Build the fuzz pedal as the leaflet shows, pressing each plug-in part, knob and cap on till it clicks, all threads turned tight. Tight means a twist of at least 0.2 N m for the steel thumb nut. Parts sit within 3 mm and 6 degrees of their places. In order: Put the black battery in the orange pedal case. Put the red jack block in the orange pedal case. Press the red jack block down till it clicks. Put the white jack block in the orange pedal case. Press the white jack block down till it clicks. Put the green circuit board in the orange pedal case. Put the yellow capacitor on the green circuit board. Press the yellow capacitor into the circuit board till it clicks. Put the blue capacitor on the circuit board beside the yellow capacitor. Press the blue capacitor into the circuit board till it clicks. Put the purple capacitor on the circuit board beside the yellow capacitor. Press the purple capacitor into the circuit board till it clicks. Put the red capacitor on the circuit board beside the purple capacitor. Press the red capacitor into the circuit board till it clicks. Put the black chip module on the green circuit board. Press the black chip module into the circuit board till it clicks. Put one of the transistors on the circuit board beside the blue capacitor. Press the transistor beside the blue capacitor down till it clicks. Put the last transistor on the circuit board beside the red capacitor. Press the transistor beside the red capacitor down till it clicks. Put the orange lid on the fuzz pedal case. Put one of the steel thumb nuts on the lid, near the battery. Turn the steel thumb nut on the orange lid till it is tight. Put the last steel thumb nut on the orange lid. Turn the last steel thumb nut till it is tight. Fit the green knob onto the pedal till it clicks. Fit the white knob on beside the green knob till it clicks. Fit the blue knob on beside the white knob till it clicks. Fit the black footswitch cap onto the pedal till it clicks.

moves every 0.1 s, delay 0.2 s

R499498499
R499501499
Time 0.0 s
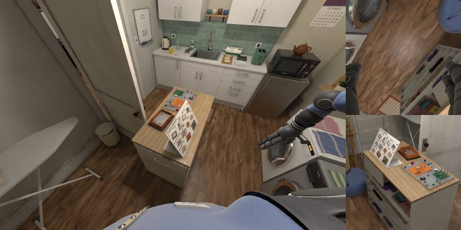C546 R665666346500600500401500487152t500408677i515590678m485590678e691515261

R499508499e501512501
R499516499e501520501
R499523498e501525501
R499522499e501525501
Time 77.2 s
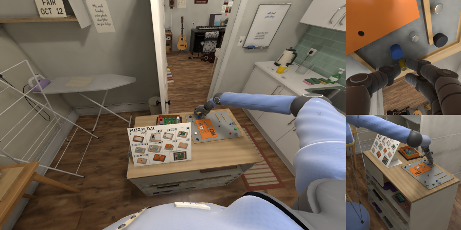C547 R563708452486586548408471526005t500485677i515513679m485512678e649584343

Rt500503499i500496499m500500499
Rt500507498i500494499m500499499
Rt500508498i500493499m500499499
Ri500493498
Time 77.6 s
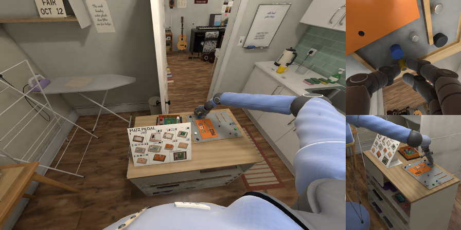C547 R563708452486586548408471526003t500485677i515513679m485509677e649584343

Ri500492497
hold
hold
R488488495500497499500
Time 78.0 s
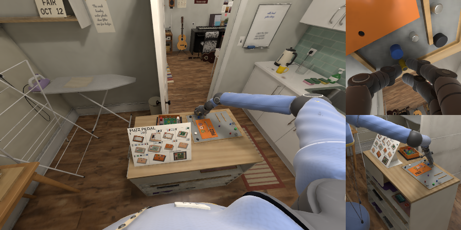C547 R563708452486586548408471526001t500487677i515513680m485508677e649584343

R475478491500495498500
R462477486501493497500
R452481483501490496500e486495514
R449484482501489496500e482495517
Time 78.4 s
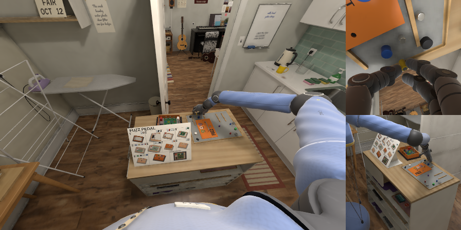C547 R554701449484586548406473519001t500487677i515513680m485508677e647582345

R449484482501490496500e481496517
R449484482502490496500e479497517
R449484482502489496500e477496518
R449485481501489496500e474497519
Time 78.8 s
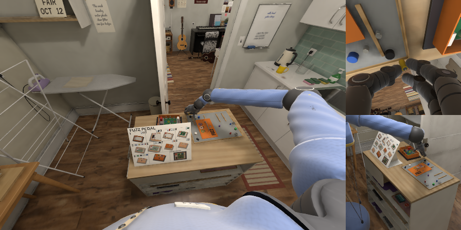C547 R532695441482586548403478503001t500487677i515513680m485508677e639580352

R449484481501490496500e475498518
R449484482502490496500e473498518
R449484482502489496500e470496519
R449484482502489496500e468496519
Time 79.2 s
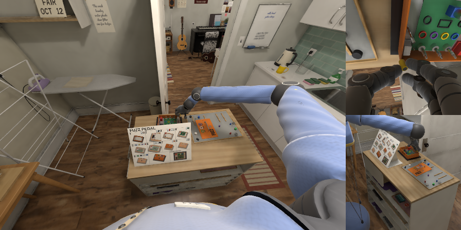C547 R513689434480586547402483489001t500487677i515513680m485508677e631579358

R452487483501490497500e469496517
R464501486501493498500
R478512491501496499500
R490512495
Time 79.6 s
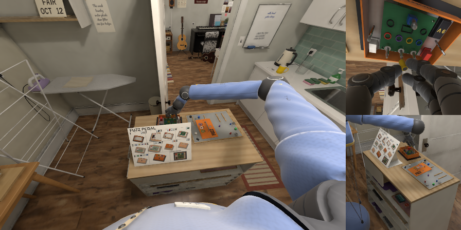C547 R493684427477586546404488473001t500487677i515513680m485508677e618576366

hold
R500499499500500500500
hold
R499500499
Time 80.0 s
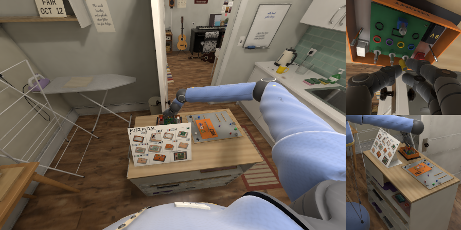C547 R489688426476586546405489471001t500487677i515513680m485508677e613579368

R499508500498500500500
R499516500496500500500
R499519501495501501500
R499519500495501501500
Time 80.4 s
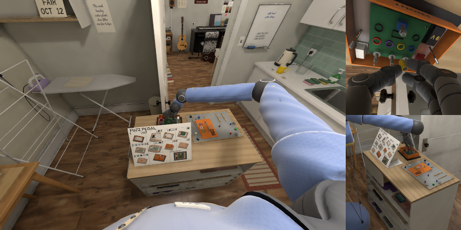C547 R489692426476587543405488472001t500487677i515513680m485508677e612581368

R500517500496500501500
R500514500497500500500e496506500
R499509499498500500500e496503501
R499505499
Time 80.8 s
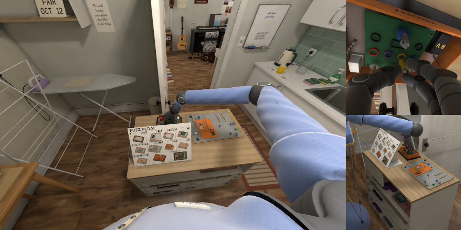C547 R489700426476590537405485473001t500487677i515513680m485508677e610585367

R499502498
R499501498
R498501498
R498501498499500501500
